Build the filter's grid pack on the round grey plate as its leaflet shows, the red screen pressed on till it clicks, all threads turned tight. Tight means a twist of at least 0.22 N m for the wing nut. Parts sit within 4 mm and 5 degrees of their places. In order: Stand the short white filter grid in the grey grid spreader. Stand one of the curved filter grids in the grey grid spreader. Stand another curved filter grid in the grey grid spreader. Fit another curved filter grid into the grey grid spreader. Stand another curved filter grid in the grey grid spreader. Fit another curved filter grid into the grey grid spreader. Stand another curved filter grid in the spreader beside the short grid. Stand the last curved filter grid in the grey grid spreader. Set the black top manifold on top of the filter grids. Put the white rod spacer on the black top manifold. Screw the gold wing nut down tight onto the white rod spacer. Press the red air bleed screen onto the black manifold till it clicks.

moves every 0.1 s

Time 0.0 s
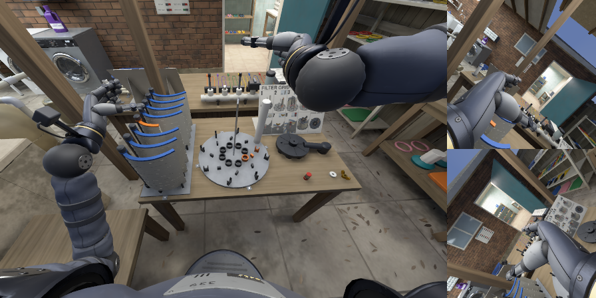C549 R523523354438505578578510562096t515488623i521606624m504606625r487607622l472604602e606503280 L430556351563505578574526438096t515512623i521394624m504394625r487393622l472396602e416628255 E503549

hold
R500498500 L500498500
R500494500e500494500 L500494500e500494500
R500488500e500488500 L500488500e500488499
R500483499e500482500 L500483499e500482499
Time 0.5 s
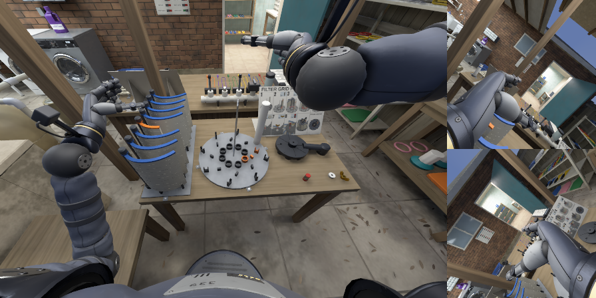C549 R523523354438505578578510562096t515488623i521606624m504606625r487607622l472604602e606504279 L430555352563505578574526438096t515512623i521394624m504394625r487393622l472396602e416629255 E503549

R500478499e500480499 L500478499e499480502
R500475500e501478498 L500474500e499478505
R500475500e501478499 L500475500e499478504
R500478500e500479500 L500478500e500479500
R500479500e500479500 L500480500e500479499
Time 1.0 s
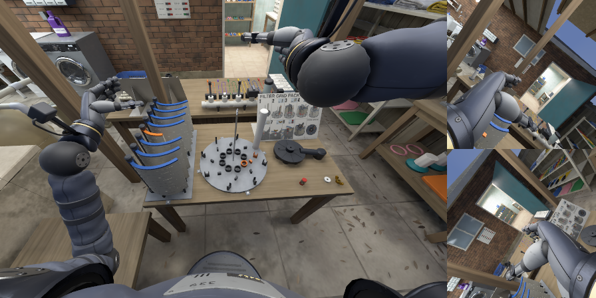C549 R523522354438505578578510562096t515488623i521606624m504606625r487607622l472604602e606504279 L430554351563505578574526438096t515512623i521394624m504394625r487393622l472396602e415629257 E503549

R500479500e500479500 L500480500e500479500
R500479500e500479500 L500479500e500479501
R500480500e500480500 L500480500e501480499
R500480500e500480500 L500480500e500480499
R500480500e500480500 L500479500e500480500
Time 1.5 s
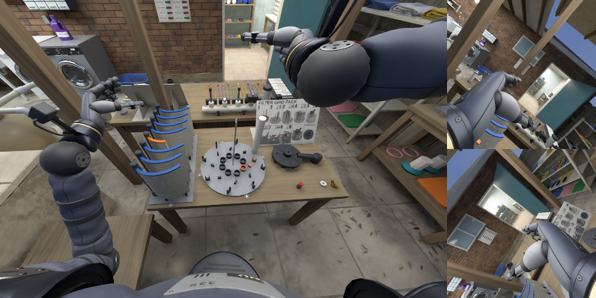C549 R523522354438505578578510562096t515488623i521606624m504606625r487607622l472604602e606504279 L430554352563505578574526438096t515512623i521394624m504394625r487393622l472396602e415629257 E503549

R500479499e500480500 L500479500e500479500
R500480499e500480500 L500480499e501480499
R500481500e500480500 L500481499e501480498
R500480500e500479500 L500479500e500479500
R500479500e500479500 L500479500e500479500
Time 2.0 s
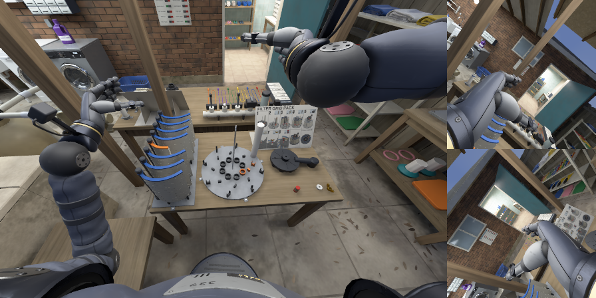C549 R523522354438505578578510562096t515488623i521606624m504606625r487607622l472604602e606504279 L430554352563505578574526438096t515512623i521394624m504394625r487393622l472396602e415629257 E503549

R500479500e500480500 L500480500e500479500
R500482500e500481501 L500482500e501481497
R501487500e500482502 L500487500e502482493
R500493500e500489502 L500493500e502489494
hold
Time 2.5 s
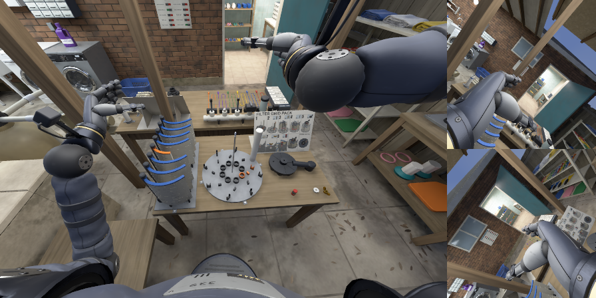C549 R523524354438505578578510562096t515488623i521606624m504606625r487607622l472604602e606504280 L430556352563505578574526438096t515512623i521394624m504394625r487393622l472396602e416628255 E503549

R500500500
hold
hold
hold
B500500502
B500500509
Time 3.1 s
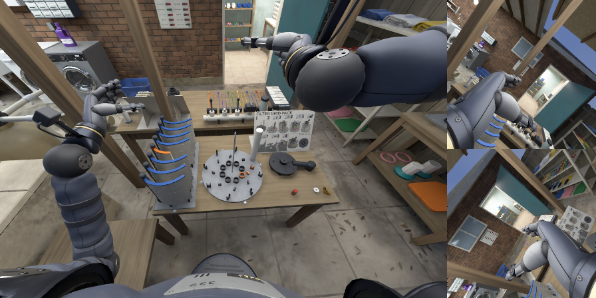C549 R523524354438505578578510562096t515488623i521606624m504606625r487607622l472604602e606503280 L430556352563505578574526438096t515512623i521394624m504394625r487393622l472396602e416628255 E503549

B500500519
B500500529
R497500500 L498500499 B500500538
L498500499 B500500547
B500500555
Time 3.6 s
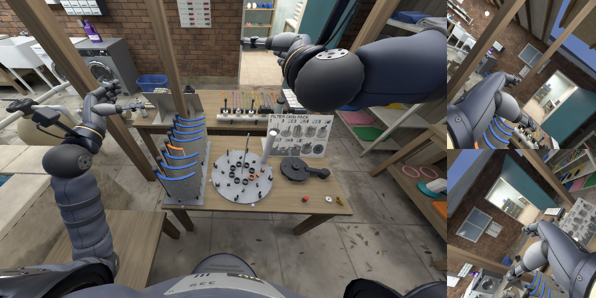C549 R523524354438505578578510562096t515488623i521606624m504606625r487607622l472604602e605503280 L430556351563505578574526438096t515512623i521394624m504394625r487393622l472396602e416628254 E503549

R499499500 B500500561
B500500567
L499500499 B500500573
B500500577
B500500580
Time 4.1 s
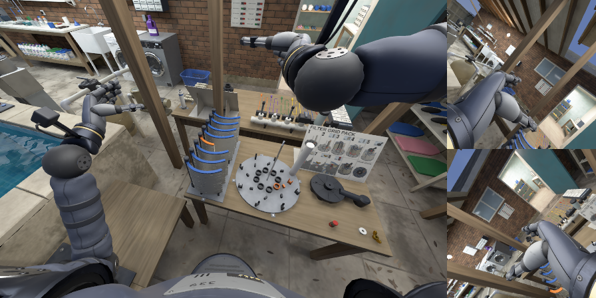C549 R523523354438505578578510562096t515488623i521606624m504606625r487607622l472604602e605503280 L430556351563506578574526438096t515512623i521394624m504394625r487393622l472396602e416628254 E503549

B500500581
R499500499 B500500582
L500499500 B500500581
B500500579
B500500576
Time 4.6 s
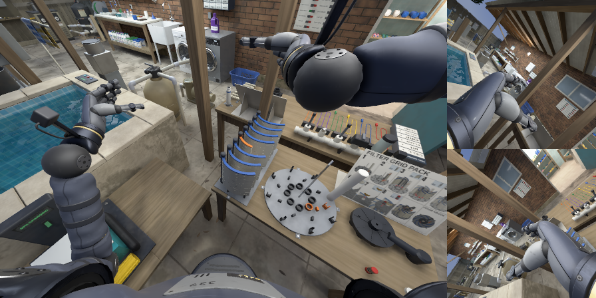C549 R522524354438505578578510562096t515488623i521606624m504606625r487607622l472604602e603503283 L429556351563505578574526438096t515512623i521394624m504394625r487393622l472396602e415628252 E503549

B500500571
B500500566
B500500559
R502499500 B500500552
B500500544
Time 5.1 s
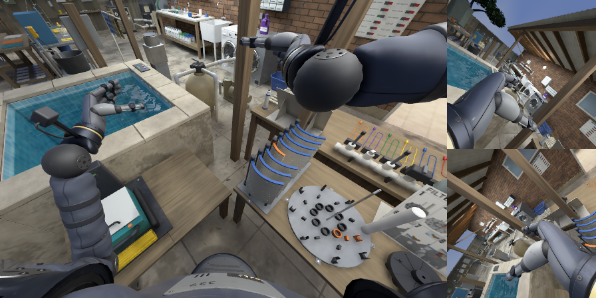C549 R522524354438505578578510562096t515488623i521606624m504606625r487607622l472604602e604503282 L429556351563505578574526438096t515512623i521394624m504394625r487393622l472396602e415628253 E503549

L502500500 B500500535
R501500499 B500500526
R502500499 B500500516
L502499500
B502500495
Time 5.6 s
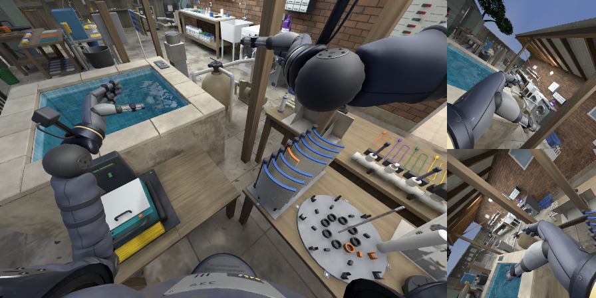C549 R523523354438505578578510562096t515488623i521606624m504606625r487607622l472604602e606503280 L430556351563505578574526438096t515512623i521394624m504394625r487393622l472396602e416628255 E503549

B505500484
B509500472
R502501502 L502501503 B513500461
R503501502 B516499451
B519499442
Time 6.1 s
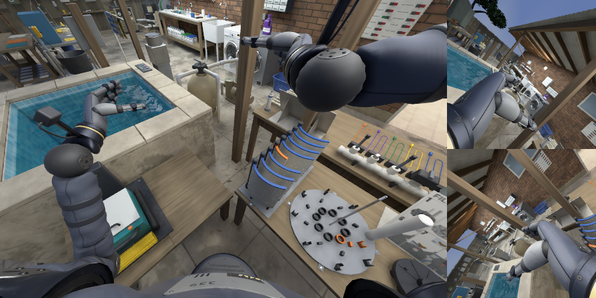C549 R523523354438505578578510562096t515488623i521606624m504606625r487607622l472604602e608504279 L430556352563505578574526438096t515512623i521394624m504394625r487393622l472396602e418628258 E503549

B521499436
L502499500 B524499431
B525498425
R501500500 B526498421
B527498420
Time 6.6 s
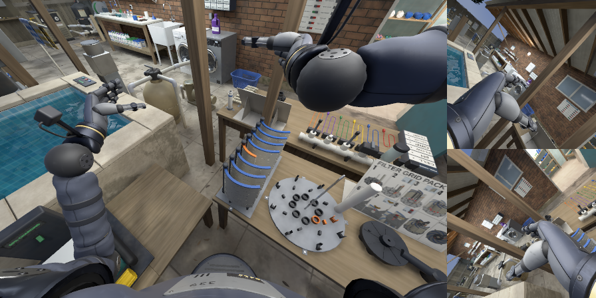C549 R523523353438505578578510562096t515488623i521606624m504606625r487607622l472604602e606504280 L431556352563505578574526438096t515512623i521394624m504394625r487393622l472396602e417628255 E503549

B527498422
B526498423
B525498426
B523498431
B521498438
